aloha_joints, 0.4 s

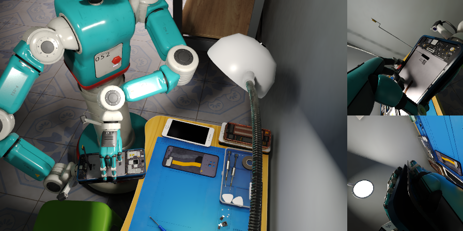R joints 41 63 -71 88 38 69 -162, 369 -175 168, 29 37 88, 52 72 -47, 20, tips 37 69 49, 18 96 62, 3 101 68, -12 96 64, -26 82 55. L joints 89 -4 -90 96 27 -71 68, 365 -166 143, 17 -13 -98, -77 60 -21, 45, tips 12 7 77, 14 -73 81, 4 -22 60, -8 -70 80, -14 -26 39. Torso joints 54. Camera 756 -271 782, -50 39 -77, 62 79 0
[1.553, -0.061, -1.568, 1.681, 0.471, -1.243, 1.190, 0.71, 0.012, 0.007, 0.077, 0.014, -0.073, 0.081, 0.004, -0.022, 0.060, -0.008, -0.070, 0.080, -0.014, -0.026, 0.039, 0.721, 1.100, -1.245, 1.536, 0.660, 1.202, -2.825, 0.32, 0.037, 0.069, 0.049, 0.018, 0.096, 0.062, 0.003, 0.101, 0.068, -0.012, 0.096, 0.064, -0.026, 0.082, 0.055, 0.054]

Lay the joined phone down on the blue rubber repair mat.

[1.537, -0.060, -1.580, 1.663, 0.461, -1.214, 1.179, 0.48, 0.010, 0.003, 0.078, 0.014, -0.067, 0.082, 0.004, -0.022, 0.060, -0.007, -0.063, 0.082, -0.014, -0.026, 0.039, 0.721, 1.100, -1.245, 1.536, 0.660, 1.203, -2.825, 0.32, 0.037, 0.069, 0.049, 0.017, 0.097, 0.062, 0.003, 0.102, 0.067, -0.012, 0.096, 0.064, -0.026, 0.082, 0.055, 0.054]
